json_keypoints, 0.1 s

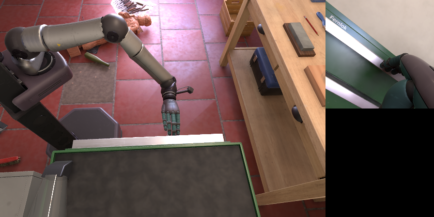R 268 -593 869, -58 -58 -57, -40 -40 82, 96, tips 15 -12 123, 21 106 124, 4 106 126, -13 106 121, -28 105 102. Camera -33 -761 1672, 38 30 -88, 67 -75 3
{"arm": {"points": [338.2, -523.9, 937.7, 291.5, -570.1, 821.7, 244.8, -616.8, 917.1], "thumb": [15.2, -11.8, 122.8], "index": [21.0, 105.6, 124.3], "middle": [4.2, 105.9, 125.5], "ring": [-12.7, 106.5, 121.3], "little": [-28.1, 104.8, 101.8]}}

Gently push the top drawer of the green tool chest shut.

{"arm": {"points": [326.1, -535.0, 938.2, 279.9, -580.9, 821.9, 232.5, -627.6, 916.9], "thumb": [15.3, -11.9, 122.8], "index": [20.9, 105.1, 124.6], "middle": [3.1, 111.5, 125.0], "ring": [-12.5, 106.3, 122.0], "little": [-28.1, 104.8, 101.7]}}
